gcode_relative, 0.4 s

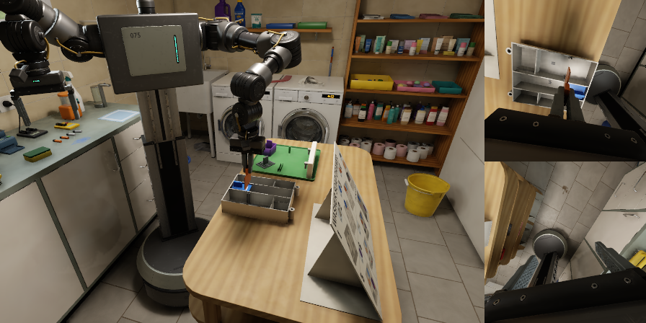R 402 -342 1226, 0 0 -100, 0 -100 0, 110. L 529 197 995, -1 0 -100, -66 -76 0, 7. Base. Camera 1299 -148 1488, -81 34 -48, 40 92 -2

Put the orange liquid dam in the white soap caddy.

T2 G91 G1 X6.2 Y-9.2 Z-15.9 A-0.2 B-0.2 C0.5 S0.0
